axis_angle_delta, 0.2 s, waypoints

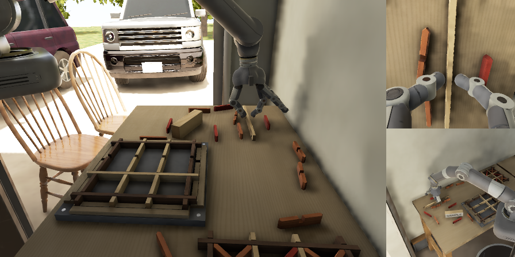R 742 -189 48, 7 -5 -100, 77 -63 8, 15, tips 0 -21 175, 30 123 158, 0 17 177, -30 124 157. Base. Camera 92 -755 396, 51 74 -44, 82 -58 -3

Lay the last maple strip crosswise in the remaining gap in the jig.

position: 0.0 0.0 -1.5; rotation: -0.66 -0.67 0.34 0.1; gripper: 1.1; thumb: 0.0 0.1 0.0; index: 0.0 -0.4 0.4; middle: 0.0 -0.3 -0.1; ring: 0.0 -0.5 0.4
base: 0.0 0.0 0.0
